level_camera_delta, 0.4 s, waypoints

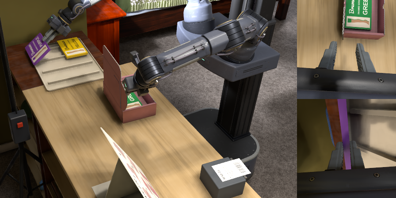R -460 1061 1837, -66 67 -33, 60 74 30, 12. L -17 931 1263, -24 80 55, 91 0 41, 34. Base. Camera 1870, 3 61 79, 100 -4 0

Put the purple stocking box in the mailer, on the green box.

R501481499500500501497 L500500500500500500500 B500500500
